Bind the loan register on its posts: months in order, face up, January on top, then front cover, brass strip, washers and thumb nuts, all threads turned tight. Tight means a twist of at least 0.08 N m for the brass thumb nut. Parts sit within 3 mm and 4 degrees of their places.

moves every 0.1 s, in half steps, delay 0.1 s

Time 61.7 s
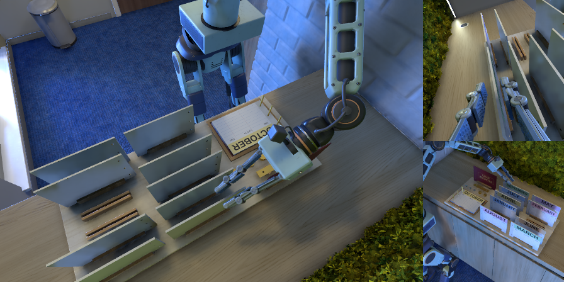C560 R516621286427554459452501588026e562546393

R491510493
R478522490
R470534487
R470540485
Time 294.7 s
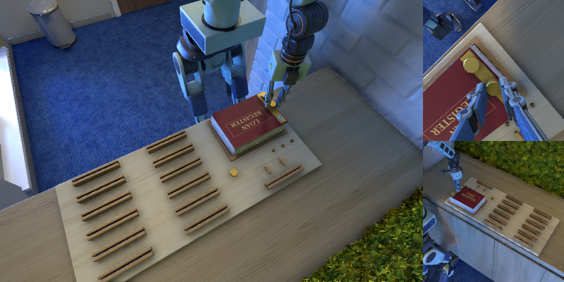C560 R559643369501600499600499504023e528508421

hold
R501500502500544500500
R501500502500590500500
R501500502502606499500
R500500500502608499500
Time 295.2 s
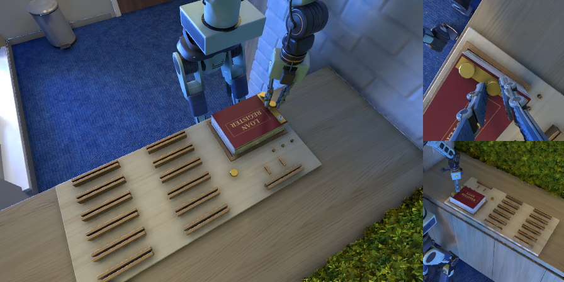C560 R559643369501600499596499472023e530507422

R500500500502606499500
R501500502502608499500
R501500502502604499500
R501500502502606499500
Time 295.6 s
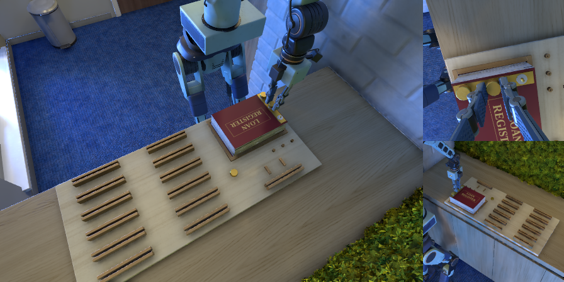C560 R559643369501600499545499411023e533507423

R501500502502604499500
R501500502502604499500
R501500502502608499500
R501500502502606499500e526504511
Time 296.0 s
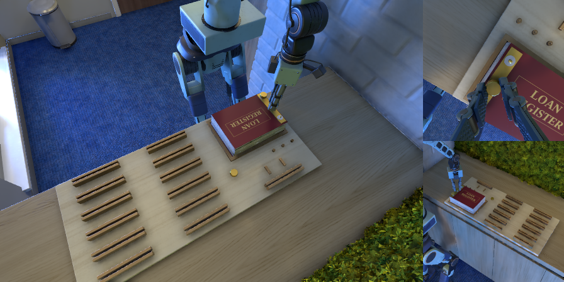C560 R559643369501600499478499403023e536508425

R501500502502606499500
R501500502502606499500
R501500502502608499500
R501500502502606499500
